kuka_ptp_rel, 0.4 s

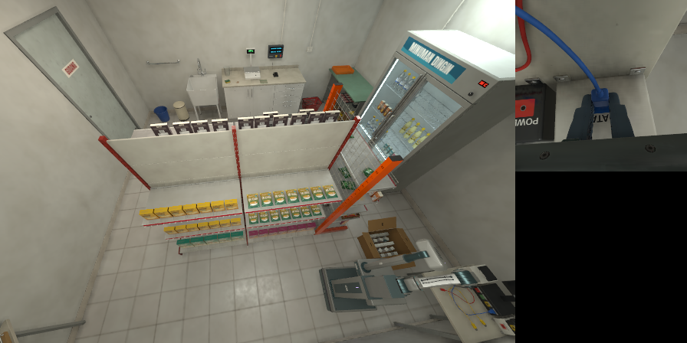R joints -6 43 -5 94 123 6 -122, 774 44 50, 72 8 -69, -9 100 1, 17. Torso joints 466. Base. Camera -1114 7 1804, 4 57 -82, 100 -4 2

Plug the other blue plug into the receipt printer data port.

PTP_REL {A1 2.62, A2 1.03, A3 3.72, A4 -2.35, A5 -2.24, A6 -2.27, A7 0.59}
GRIP(0.0)
